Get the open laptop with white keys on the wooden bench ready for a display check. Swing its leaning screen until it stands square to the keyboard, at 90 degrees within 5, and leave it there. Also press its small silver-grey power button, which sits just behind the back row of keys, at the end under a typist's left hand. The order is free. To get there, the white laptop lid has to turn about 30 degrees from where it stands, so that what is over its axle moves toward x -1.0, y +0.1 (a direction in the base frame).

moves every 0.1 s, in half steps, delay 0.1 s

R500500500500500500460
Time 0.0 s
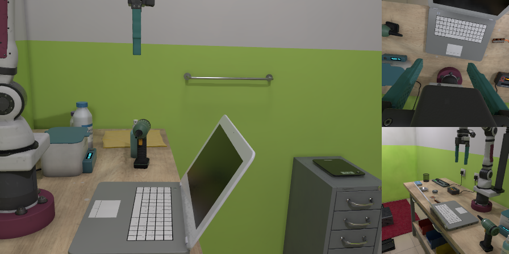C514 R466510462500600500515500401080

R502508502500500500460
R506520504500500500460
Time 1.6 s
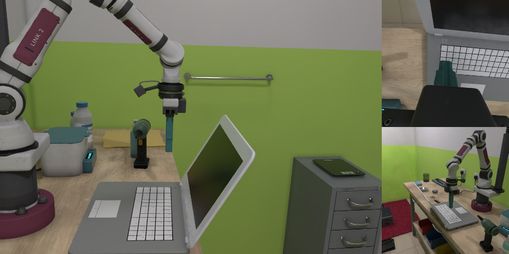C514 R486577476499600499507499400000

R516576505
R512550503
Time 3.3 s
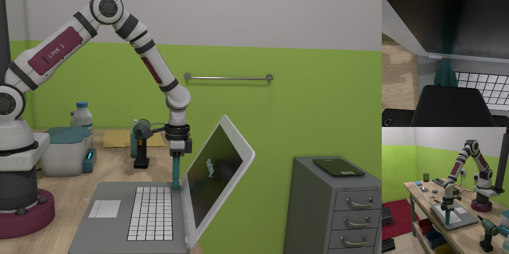C514 R490603477500600500507500400000

hold
R500496500
R500478500
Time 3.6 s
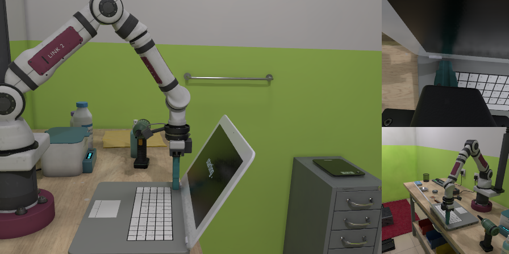C514 R490603477500600500507500400000

R504448498
R510424497500500498500
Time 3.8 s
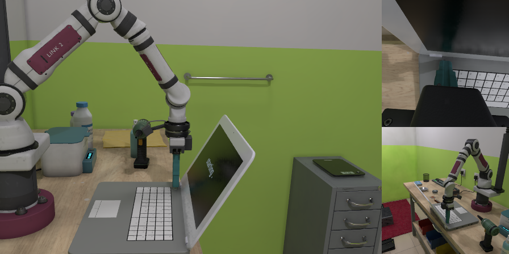C514 R490599477500600500507500400000

R523410492500500494500
R535404488501500492500
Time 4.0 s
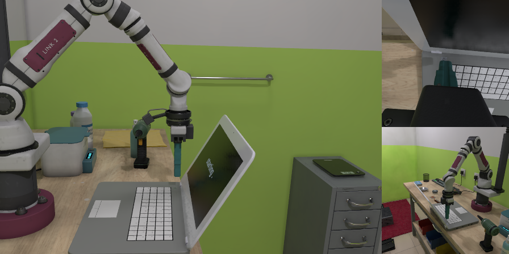C514 R492590476502600500507500400000

R545402485501500492500
R549404483501500492500
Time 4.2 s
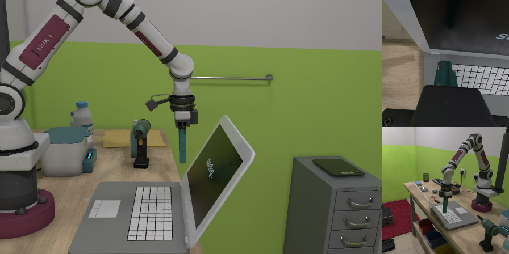C514 R496580475505600501507500400000

R549406481499500490500
R549406481499500490500
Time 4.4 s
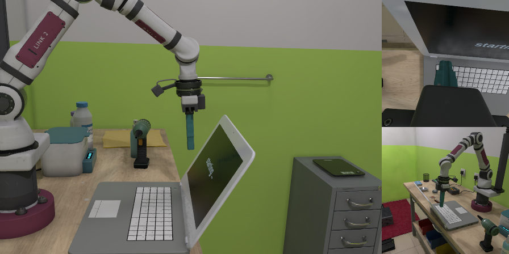C514 R501569473508600501507501400000

R551406482501500490500
R555408482501500490500
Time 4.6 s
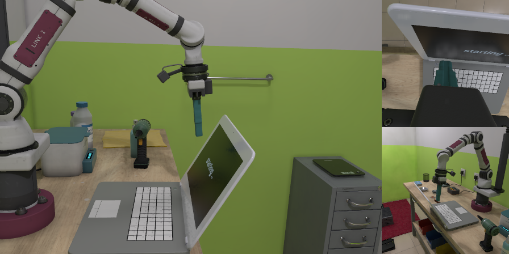C514 R506559471512599501507500400000

R563422484499500492500
R573442489498500494500
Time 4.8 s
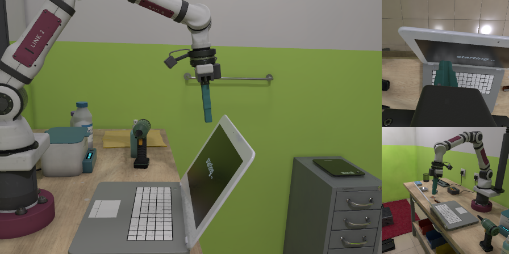C514 R512550469515599501507500400000

R579470491500500496500
R579494493500500496500
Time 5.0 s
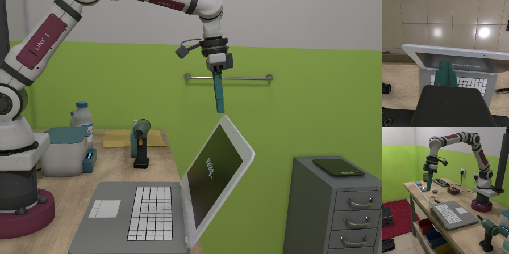C514 R520544468516599501507500400000

R564518496
R544538499
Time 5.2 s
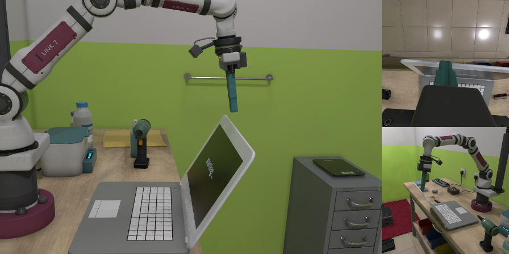C514 R528545468516599501507500400000

R522560500
R506570498
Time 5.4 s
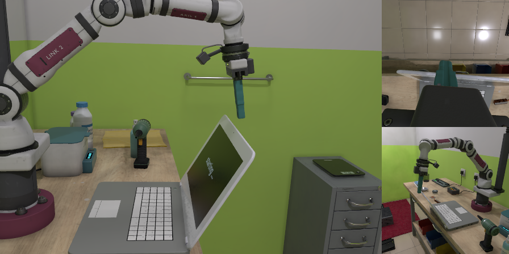C514 R532550468517599501507500400000

R500558498
R498536500
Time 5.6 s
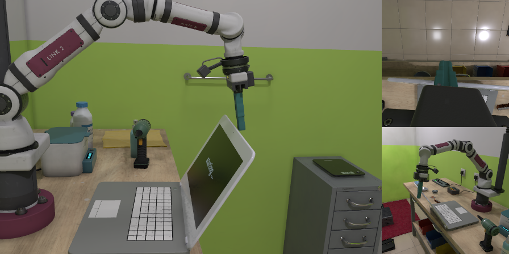C514 R532557467517599501507500400000

R498518500
hold
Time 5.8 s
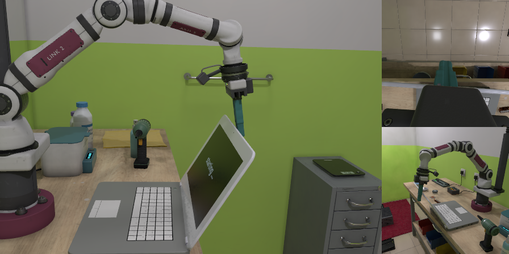C514 R532561467517598501507500400000

hold
hold
R496496500
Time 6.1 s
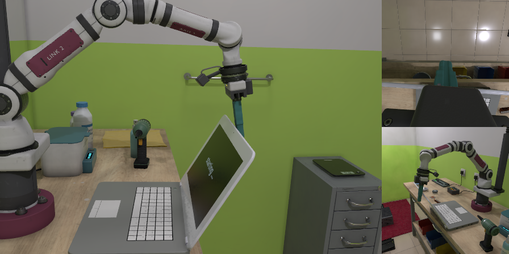C514 R532561467517598501507500400000

R490492499
R484488499
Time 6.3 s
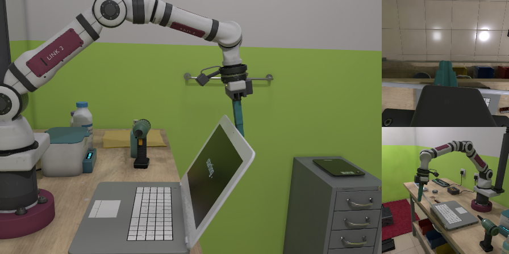C514 R531560467517598501507500400000

R478486498
R470480498
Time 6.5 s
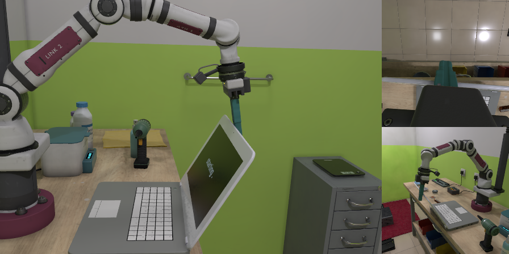C514 R530559467518598501507500400000

R462476497
R454476497
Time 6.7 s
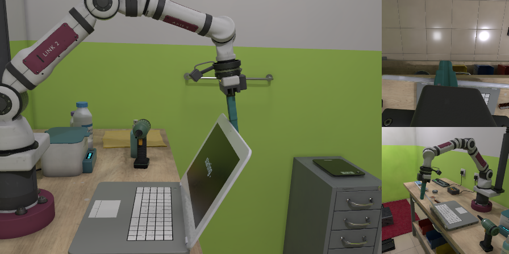C514 R527557467518598501507500400000

R448476496
R446476496
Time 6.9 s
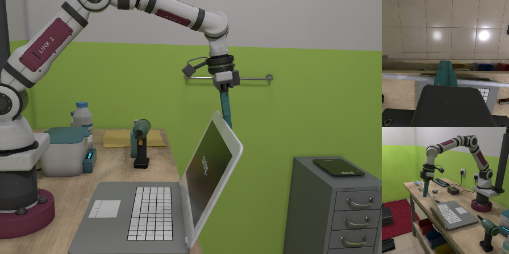C514 R522555467518598501507500400000

R444478496
R444482496
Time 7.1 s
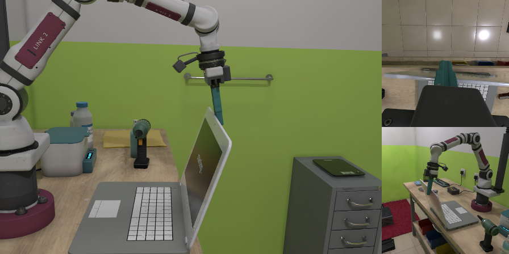C514 R516552466518598501507500400000

R444484496
R446488496
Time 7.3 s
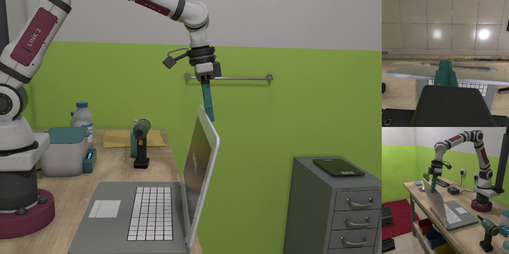C514 R510550466518598501507500400000

R454492497
R466496498
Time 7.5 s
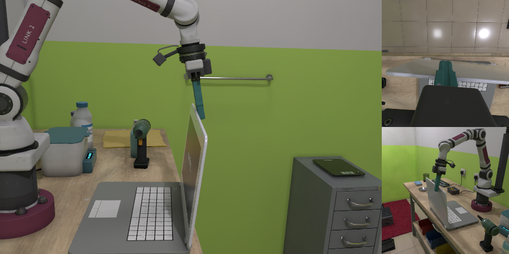C514 R505549465518598501507500400000

R478496498
hold
